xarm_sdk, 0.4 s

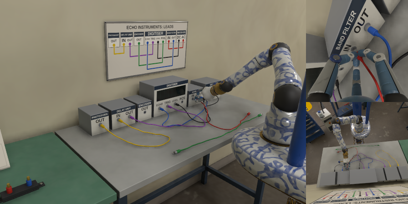R 691 -213 919, 84 -2 -54, -54 0 -84, 5, tips 0 -6 145, 11 4 146, -12 4 146. Base. Camera -330 1025 1435, 72 -61 -33, -64 -77 2
arm.set_servo_cartesian([690.5, -212.7, 919.3, -122.7, -0.9, -90.9])
arm.set_gripper_position(28)
arm.move_thumb(0.0, -6.4, 144.9)
arm.move_index(11.5, 4.2, 146.1)
arm.move_middle(-11.6, 4.3, 145.8)
base.move(0.0, 0.0, 0.0)

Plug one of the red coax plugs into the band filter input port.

arm.set_servo_cartesian([693.7, -212.1, 919.1, -122.6, -0.9, -91.0])
arm.set_gripper_position(12)
arm.move_thumb(0.0, -2.0, 142.8)
arm.move_index(-12.5, -2.6, 132.1)
arm.move_middle(12.2, -1.1, 131.7)
